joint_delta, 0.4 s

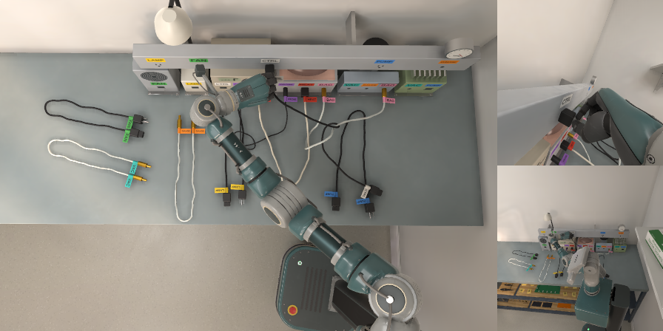R joints 58 28 28 40 -89 -105 100, 426 -679 1083, -39 -54 -74, -75 -27 60, 0, tips 18 39 122, 16 57 123, 7 44 70, -10 41 63, -21 40 57. Torso joints 760. Base. Camera 416 -284 2125, 2 -13 -99, -98 -18 0

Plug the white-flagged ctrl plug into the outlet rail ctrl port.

R499500501500500500500503t499495500i500502500m500500500l500500500 B500500500
